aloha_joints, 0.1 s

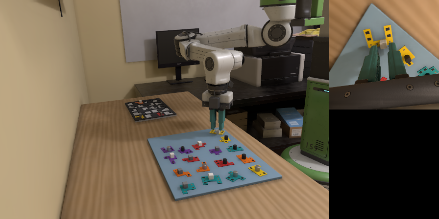R joints 48 86 -103 140 77 -85 58, 687 84 42, 0 0 -100, -59 81 0, 18. Torso joints 387. Base. Camera 1226 793 404, -41 -86 -32, -89 45 -6
[0.833, 1.495, -1.792, 2.449, 1.351, -1.492, 1.006, 0.19, 0.387, 0.000, 0.000, 0.000]

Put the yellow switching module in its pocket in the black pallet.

[0.836, 1.476, -1.825, 2.440, 1.314, -1.485, 1.002, 0.19, 0.387, 0.000, 0.000, 0.000]
